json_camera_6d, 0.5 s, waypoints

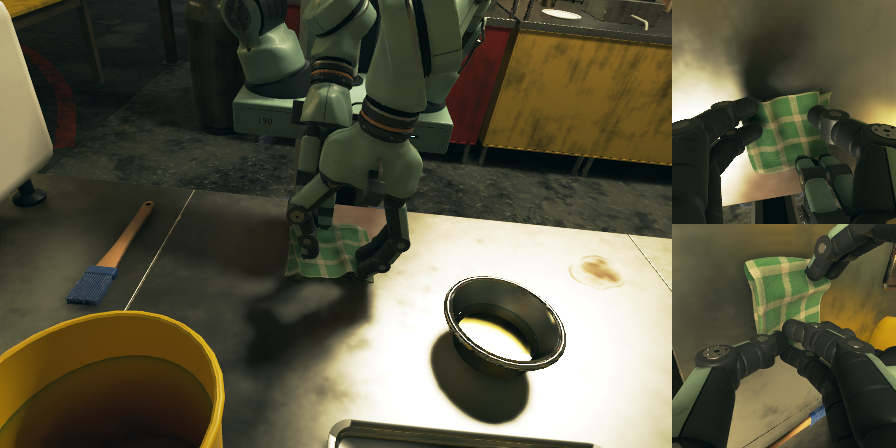R -29 -16 628, -12 99 3, -2 3 -100, 0, tips 0 -7 176, 15 7 178, -15 6 178. L 5 35 574, -26 77 58, -97 -21 -16, 50, tips 0 37 176, 15 -36 178, -15 -36 178. Camera 1210, 9 -80 -60
{"right": {"position": [-0.029, -0.016, 0.628], "rotation": [0.992, 0.122, -0.014, -0.018, 0.033, -0.999], "gripper": 0.000, "thumb": [0.000, -0.007, 0.176], "index": [0.015, 0.007, 0.178], "middle": [-0.015, 0.006, 0.178]}, "left": {"position": [0.005, 0.035, 0.574], "rotation": [0.003, 0.601, -0.799, -0.965, -0.207, -0.159], "gripper": 0.050, "thumb": [0.000, 0.037, 0.176], "index": [0.015, -0.036, 0.178], "middle": [-0.015, -0.036, 0.178]}}

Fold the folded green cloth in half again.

{"right": {"position": [-0.029, -0.016, 0.628], "rotation": [0.992, 0.122, -0.013, -0.018, 0.032, -0.999], "gripper": 0.000, "thumb": [0.000, -0.006, 0.175], "index": [0.015, 0.007, 0.178], "middle": [-0.015, 0.005, 0.178]}, "left": {"position": [0.004, 0.040, 0.585], "rotation": [0.032, 0.605, -0.796, -0.963, -0.195, -0.187], "gripper": 0.039, "thumb": [0.000, 0.032, 0.176], "index": [0.015, -0.032, 0.178], "middle": [-0.015, -0.031, 0.178]}}
